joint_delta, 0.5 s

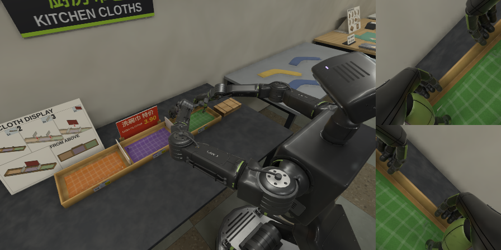R joints 81 19 -88 62 -127 50 -136, 698 -83 55, 13 1 -99, 97 19 13, 48, tips 15 16 124, 21 77 126, 3 82 126, -13 78 121, -27 80 109. L joints 84 18 -94 61 56 -47 45, 697 81 51, 12 0 -99, -97 20 -12, 51, tips 15 -16 124, 21 -77 125, 3 -86 126, -12 -78 121, -27 -80 109. Torso joints 352. Base. Camera -19 543 764, 60 -44 -66, -61 -80 -2

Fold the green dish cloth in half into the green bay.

R550623517780516656602498t500500500i500500500m501496500l500500500 L571622504780512357608496t500499500m501509499r500500500l500500500 B500500500
